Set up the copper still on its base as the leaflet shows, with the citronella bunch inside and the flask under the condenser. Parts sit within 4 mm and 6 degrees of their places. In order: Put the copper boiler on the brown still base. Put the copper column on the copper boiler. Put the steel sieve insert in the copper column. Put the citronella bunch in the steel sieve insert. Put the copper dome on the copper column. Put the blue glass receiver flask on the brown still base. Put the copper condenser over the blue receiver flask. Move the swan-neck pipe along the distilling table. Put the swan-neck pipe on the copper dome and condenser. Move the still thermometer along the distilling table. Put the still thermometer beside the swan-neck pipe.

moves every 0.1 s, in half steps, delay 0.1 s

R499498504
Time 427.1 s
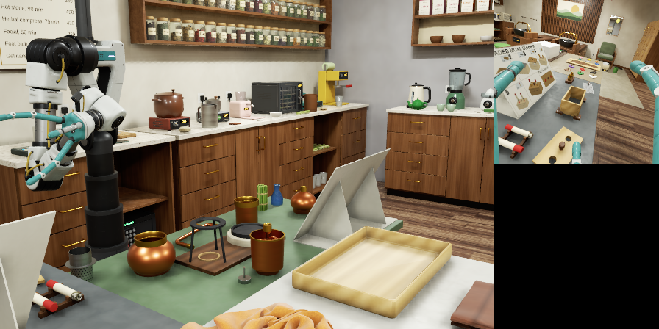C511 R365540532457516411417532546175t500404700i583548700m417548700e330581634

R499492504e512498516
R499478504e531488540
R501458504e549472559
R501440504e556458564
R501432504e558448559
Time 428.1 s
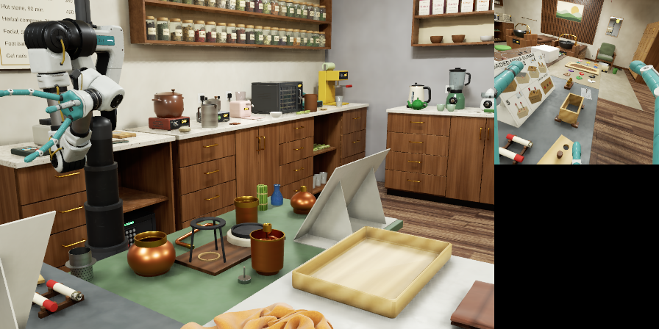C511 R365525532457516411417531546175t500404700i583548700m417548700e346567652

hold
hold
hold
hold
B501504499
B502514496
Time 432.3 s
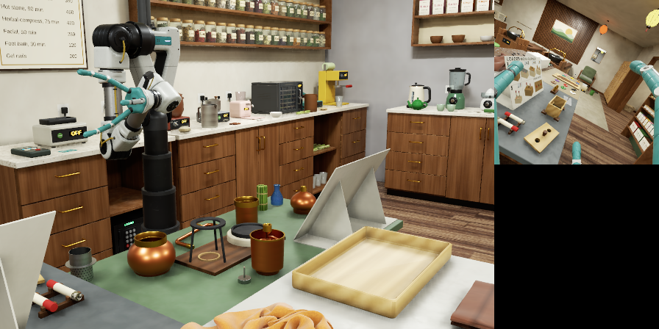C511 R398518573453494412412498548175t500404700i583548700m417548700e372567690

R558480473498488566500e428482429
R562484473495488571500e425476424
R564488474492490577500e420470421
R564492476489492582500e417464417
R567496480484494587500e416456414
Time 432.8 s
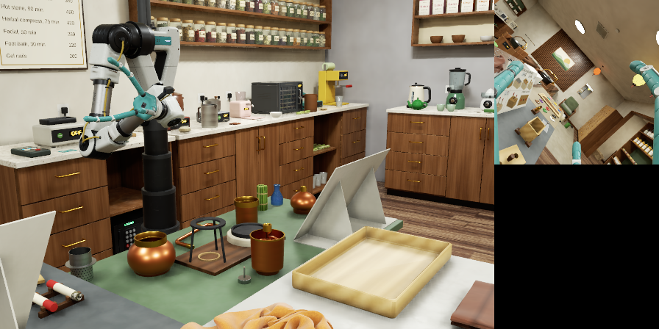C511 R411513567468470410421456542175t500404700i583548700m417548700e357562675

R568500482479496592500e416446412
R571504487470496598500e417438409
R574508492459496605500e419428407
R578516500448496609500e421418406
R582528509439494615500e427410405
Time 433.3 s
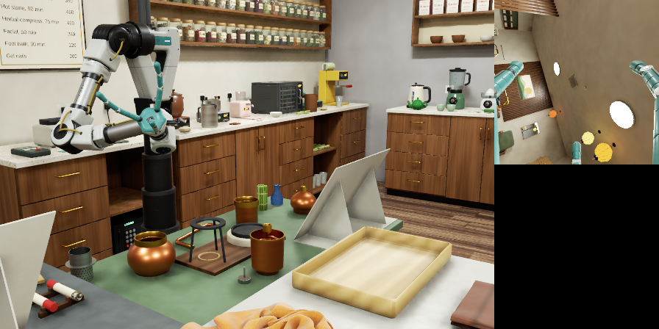C511 R428513564502439421463426556175t500404700i583548700m417548700e342550657

R580550520429488619500e429400407
R576576529422482623500e434392410
R565608535419474628500e440382412
R555642537424464631500e451374412
R550674532437452634500e465368413
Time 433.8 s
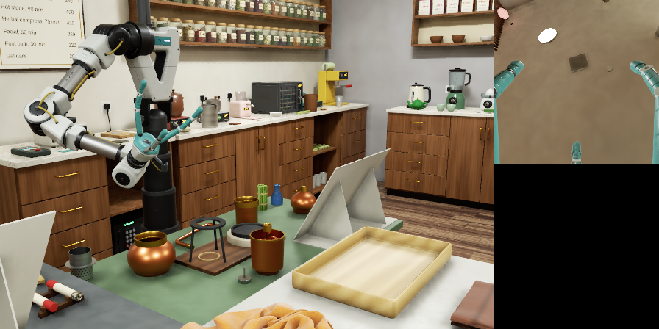C511 R448529572568437462508455589175t500404700i583548700m417548700e329529639

R549684520466448630500e483374418
R552666505498456617500e499390429
R557634498527472599500e512412440
R559600500546488582500e518430451
R558574504556500570500e522442459
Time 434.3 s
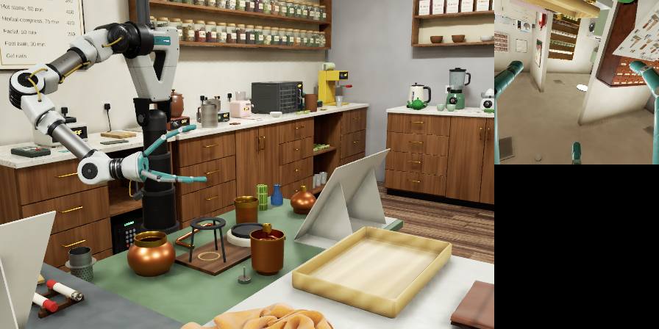C511 R462565576600502490510465593175t500404700i583548700m417548700e329509625

R549558510558510563500e521450465
R537548512558516559500
R519542514553522558500
R503536514549528557500
R484530514542532554500
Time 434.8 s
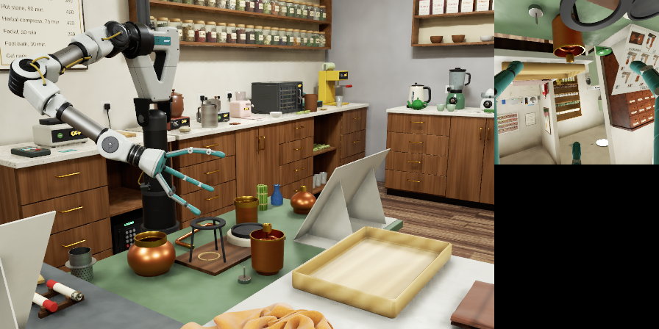C511 R469579577588546490539442571175t500404700i583548700m417548700e333500619

R470526514538536553500e508456482
R458520515533538550500e508454482
R450510513528540547500e507454484
R443506510526542546500e505458487
R434500508521542542500e504462489
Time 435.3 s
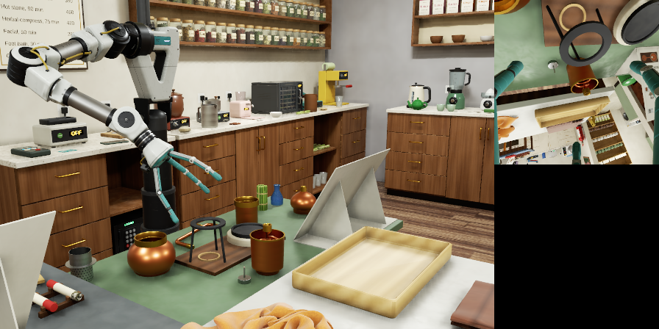C511 R459586578564575484573447543175t500404700i583548700m417548700e334492616

R432494506517542539500e502466491
R429490505512540536500e501470494
R431486504509540533500
R433482504507536531500
R435480504504534528500
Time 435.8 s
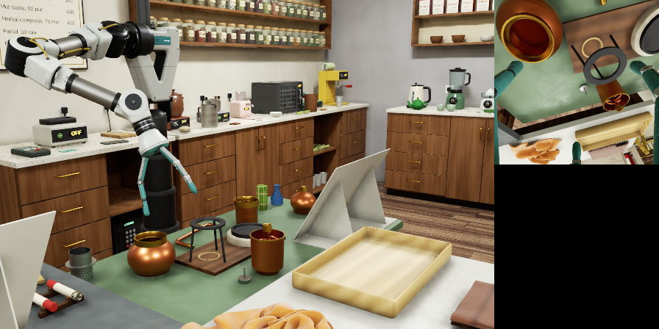C511 R443585578537590477593465515175t500404700i583548700m417548700e334486615

R440480505501532524500e498482498
R446480503501528522500e498484498
R452480504500524518500e498484498
R458482503499520516500e500486498
R466484503499518513500
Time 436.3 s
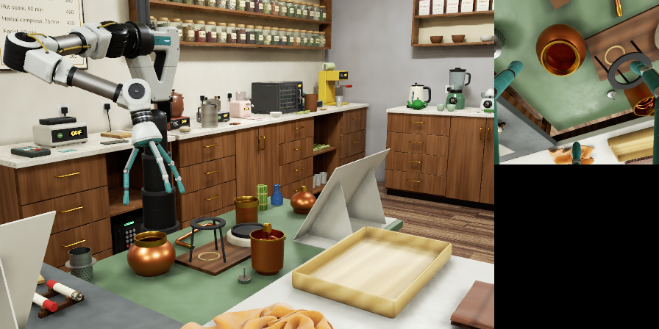C511 R431582577519594472598479496175t500404700i583548700m417548700e333483615

R474486503498514511500
R482490504
R491492504499504504500
hold
R499496504
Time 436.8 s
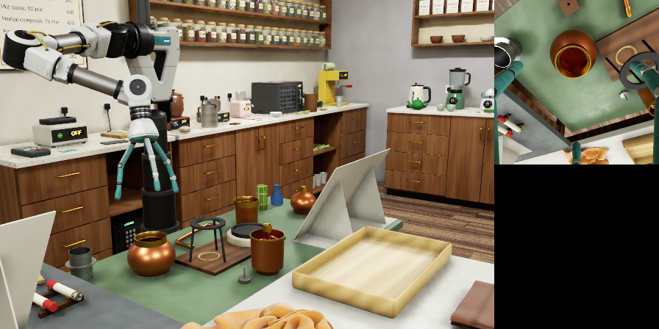C511 R427581577513595470598484490175t500404700i583548700m417548700e333482615

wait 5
R499496506
R499494506
hold
R501496504
hold
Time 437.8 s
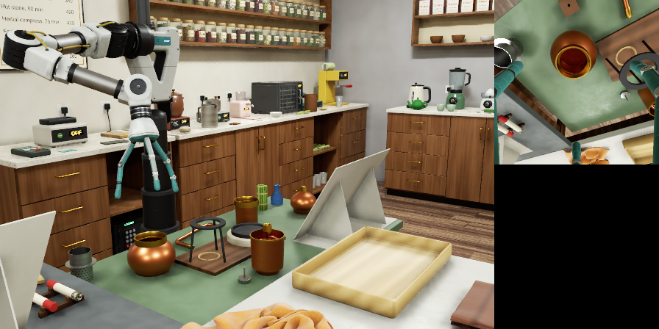C511 R427580578513595470598484490175t500404700i583548700m417548700e333482615

hold
R498516502t500505500i496498500m504498500
R496538501500502500500t500510500i491495500m509495500
R496564499t500512500i490494500m510494500
R496580499t500503501i496498501m504498501
R495588497t500516503i480488504m520488504
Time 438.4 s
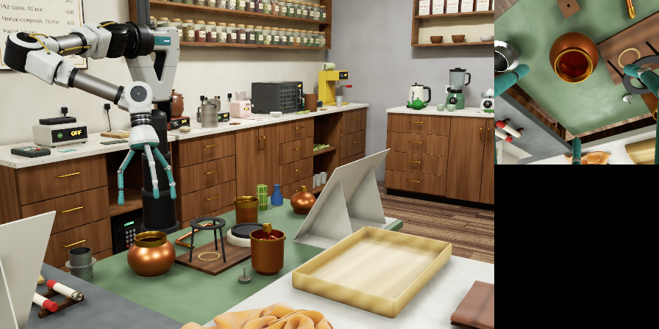C511 R427589577512595470598484489157t500415700i573542700m427542700e335485614

R496586499t500503500i497498500m503498500
R494574499t500513501i484491502m516491502
R494558501t500493498i508505497m491505497
R496534501t500496499
R498516502t500493498
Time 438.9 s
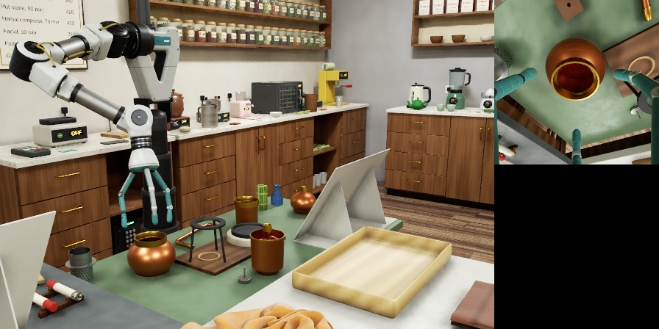C511 R426604576512595470598484489144t500420700i567539701m432539701e338490614

Ri504502499m497502499
hold
hold
R500520502500502498500t500502500i499499500m502499500
R500544502t500505501i494497501m505497501
R498570502t500502500i499499500m501499500
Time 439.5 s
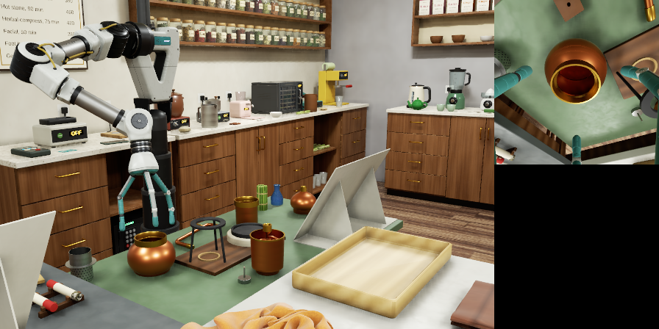C511 R426606576513595470598484489148t500419700i570540700m430540700e339492614

R498580502
R498578502498500500500e529538500
R498570502t500499500e529534500
R499556504e524524499
R498540502e516520501
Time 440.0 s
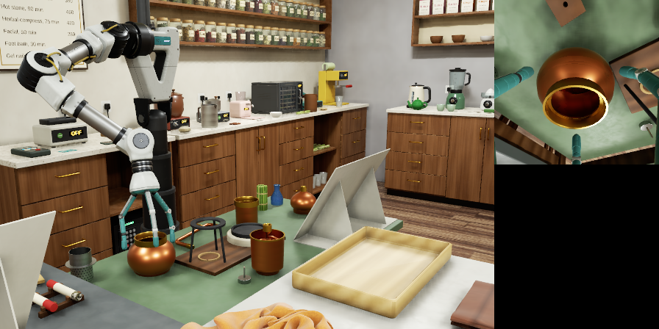C511 R426621576512595470598484489146t500420700i569539700m431539700e345499614

R498524502
hold
hold
hold
hold
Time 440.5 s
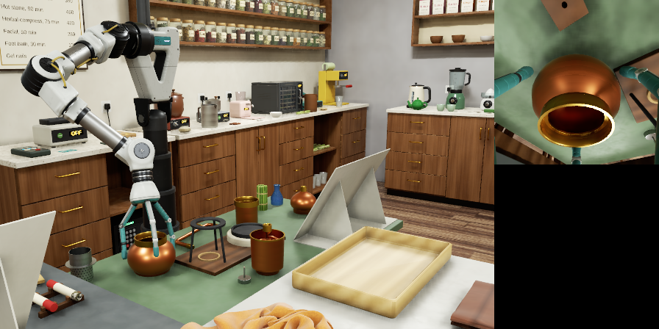C511 R426626576513594470598483489147t500420700i569539700m431539700e346501614

Rt500505500i496498500m504498500
Rt500511500i491495500m509495500
Rt500512500i490495500m510495500
Rt500510500i491495500m509495500
R501496504t500508501i489494501m512493501
Rt500522500i471483500m530482500
Rt500537499i454473496m548472496
Rt500538498i453473495m549472495
R500492502
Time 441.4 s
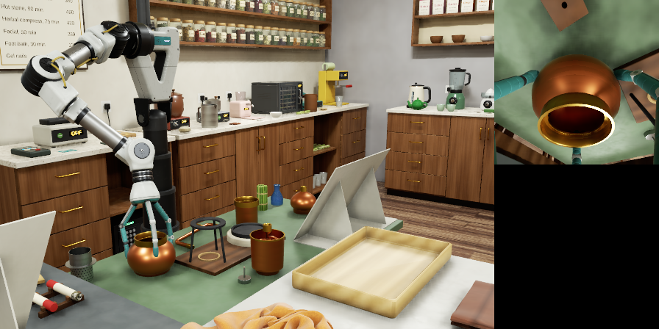C511 R426626576512595470598483489126t500432699i560534700m439536700e346501614

R500484502m548471495
R500470502t500535499i453474495m548470495
R500452502
R500442502
R498436502
R499448504
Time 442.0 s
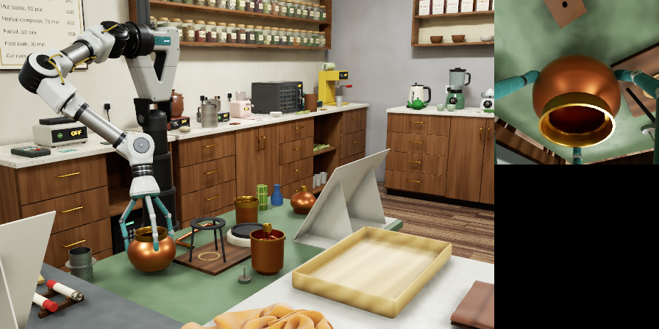C511 R426619576512594470598483489126t500432699i560535700m439536700e343497614

R499464504
hold
hold
hold
Ri452475495
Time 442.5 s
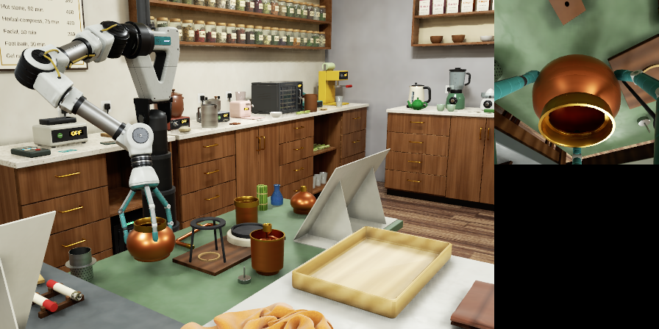C511 R426615576512594470598483489126t500432699i560535700m439536700e342495614

R500490508
R504480528500496500500
R507464552500492500500
R510448584500486500500
R514436605500480500500
R524432622500478500500
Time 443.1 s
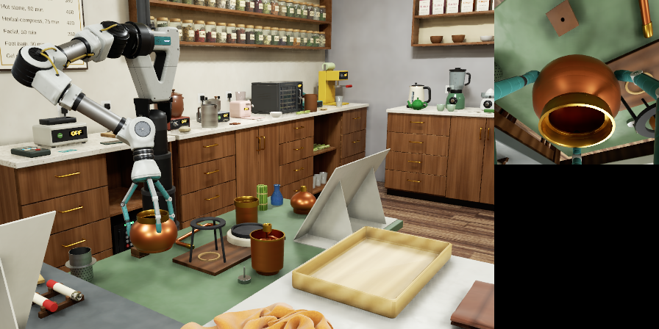C511 R427609587514595471599484495126t500432699i560535700m439536700e339493614

R535432627500476500500
R554440628502474502500
R569450622502472502500e537516490
R588464614502472500500e564526484
R600476605500474500500
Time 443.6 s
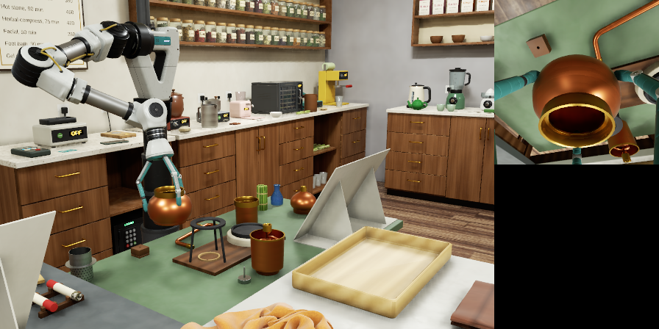C511 R438598612519595475598484513126t500432699i560535700m439536700e343494613

R613488597500474500500
R621496587500474500500
R628506571500474500500
R632516556500474498500
R637526536500474498500
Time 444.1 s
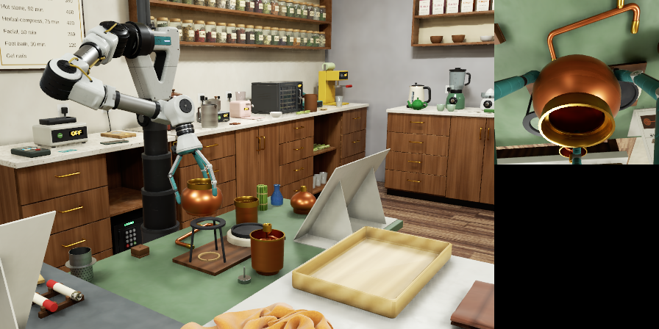C511 R463599628523595478594484530126t500432699i560535700m439536700e365505612

R637534520500474498500e614532508
R632540505500476498500e611526513
R623542494499476496500e597522516
R604536488499480496500e579520518
R579528489499484496500e563514515
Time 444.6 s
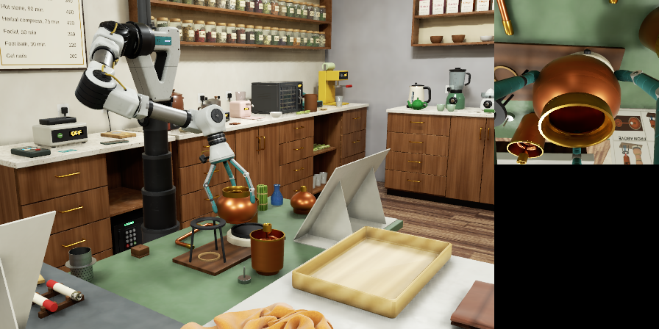C511 R489608629527595483587484546126t500432699i560535700m439536700e387511615

R550516494i452476495m548469495
hold
hold
Rm548471495
hold
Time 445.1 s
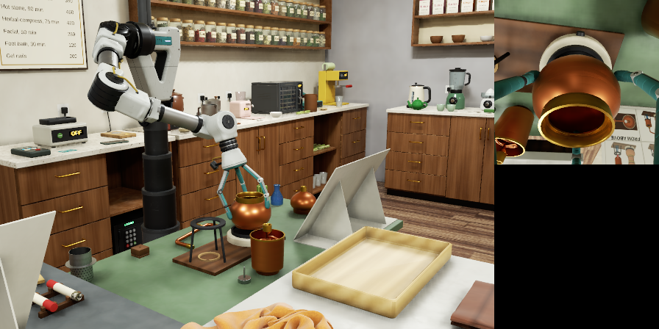C511 R496611628529594484585483549126t500432699i559536700m438536700e392512616

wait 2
R497500505498500500500
R497508503496498501500
R497514503
R497516503
R497516505
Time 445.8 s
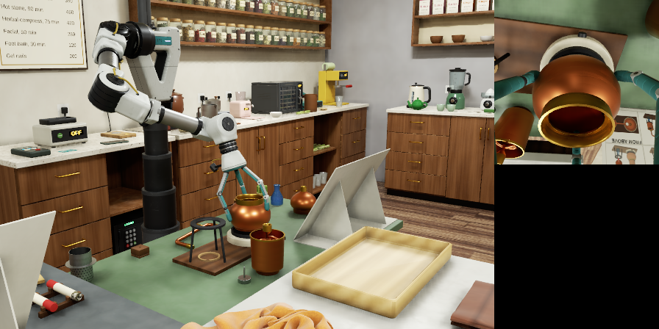C511 R495613628528594483585484550126t500432699i559536700m438536700e392514617

R499514504
R499508504
hold
Rt499535499i453475495
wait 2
R501498504t500518501i476487501m525486501
Rt500501500i500500501m500500501
R501496504t500499500i501501500m499500500
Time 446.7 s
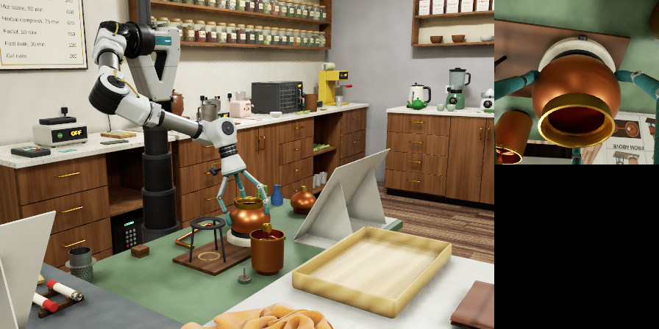C511 R495616628528594483585484550128t500431699i560536700m437536700e393515617

R498490502t500499500i501501500m499501500
R498468502t500498500i501501500m499501500
R498440502498500500500t500498500i502501500m499501500
R498406502t500491500i506503500m495503500
R498386509498498502500t500493501i505502500m497502500e490444473
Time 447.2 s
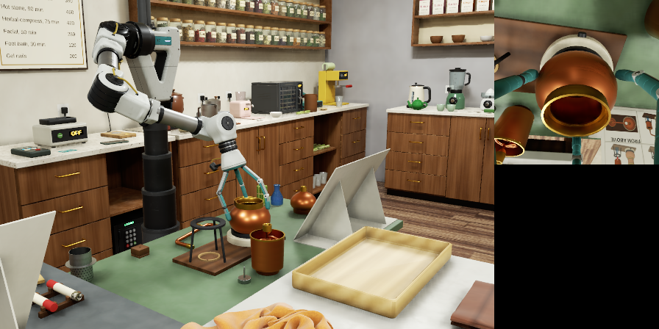C511 R495608628528594482585484550136t500426699i563538700m434538700e392512616

R498396539500492502500t500496500
R500424578501486504500
R500462615501480506500
R502490635501476506500
R500512645504474507500i501499499
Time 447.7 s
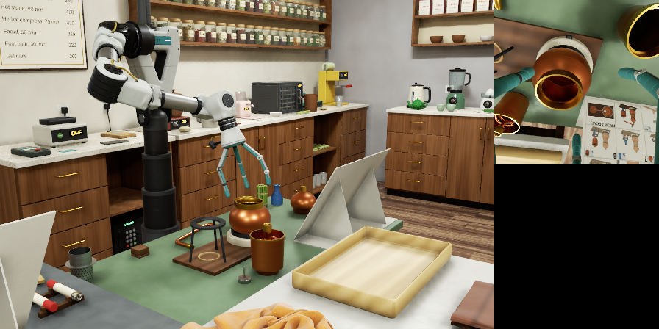C511 R495594643528595485580485558143t500422699i567539700m432539700e395508614

R500528645504472507500e552528526
R499542637503472505500
R500554623503474503500
R499556600503478503500
R500552576503482503500
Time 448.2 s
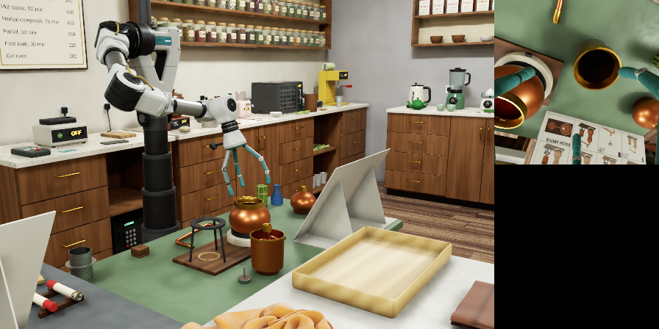C511 R495603670526596492569487572143t500422699i567538699m432539700e405515621

R500534547
R499518525
hold
hold
hold
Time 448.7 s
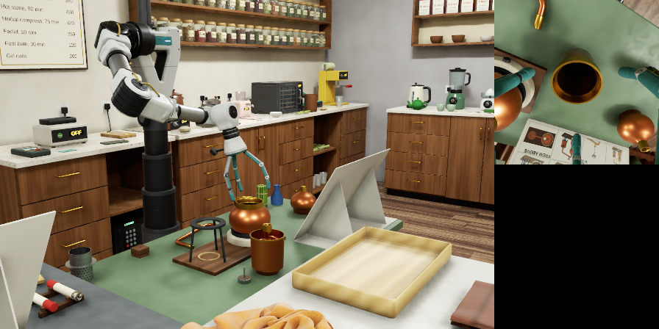C511 R495608676526596494565487575143t500422699i567538699m432539700e407518624

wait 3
R500498500
hold
hold
R500520502t500507500i494497500m504498499
R500540502t500512500i489494500m509495499
R499556504500500498500t500513500i488494500m510494500
R498556502t500506500i495497500m510494500
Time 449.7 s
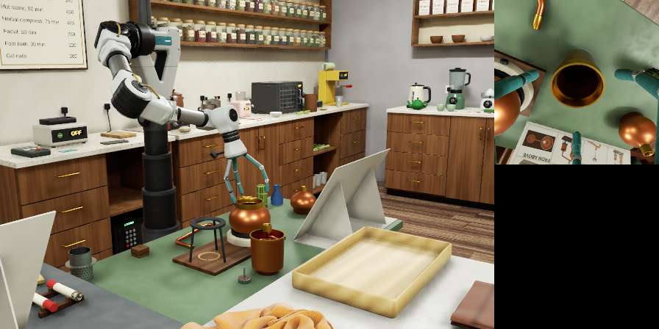C511 R495613675526596494565487575122t500434699i558533699m440535699e407520625

R498548502t500505500i495497500m505497500
R500536502m504497500
R501522504t500508501i491495501m506496501
Rt500501500i499500500m502499500
hold
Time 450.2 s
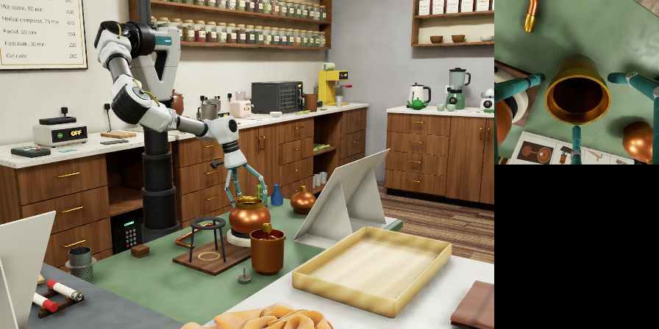C511 R495620675526596494565487575104t500442700i550529700m449529700e406524627

Ri503502500
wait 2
Rt500506500i494497500m505497500
Rt500512500i490494500m510494500
Rt500513500i490494500m511494500
Rt500512500i490494500m511494500
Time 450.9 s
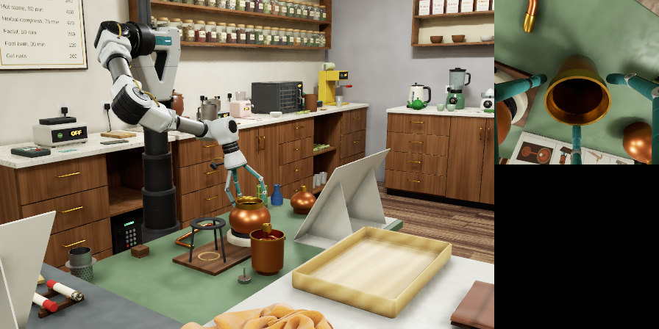C511 R495620675527596494565487575093t500448699i546527700m454526699e406524627

Rt500503500i496497500m504497500
Rt500512499i483490498m515491498
Rt500524496i469481493m529483494
Rt500532493i460476489m539478489
R500492502
R500484502t500529494i461475489e502488491
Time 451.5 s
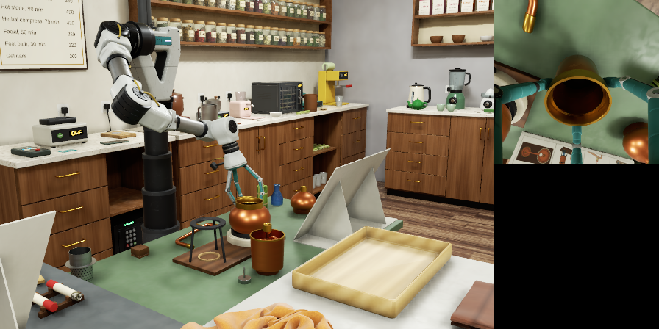C511 R495620675526596494565486575079t500456698i541526699m461523699e406524627

R500470502
R500456502
R500446500
R498442502
R498450502
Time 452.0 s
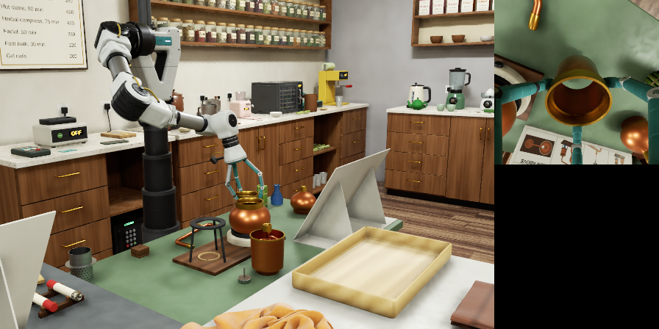C511 R495613675527596494565486575079t500456698i541525699m462523699e407520625

hold
hold
hold
hold
R500476490500504500500i461473489
R501454475500508500500
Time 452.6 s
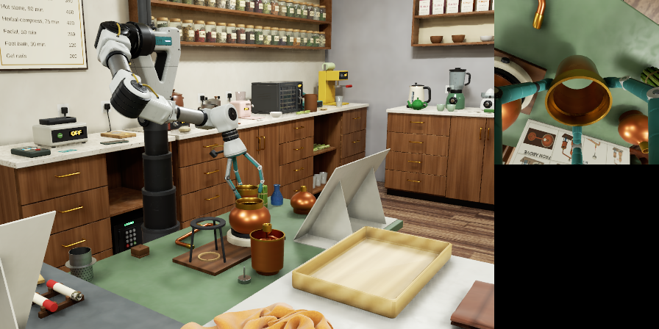C511 R495609675527596494565487575079t500456698i541525699m462523699e407519623

R503426454500514500500
R502408444500518500500e482446465
R502394434500522500500e478438462
R503390430500522500500e478436464
R503394418500524502500e474436465
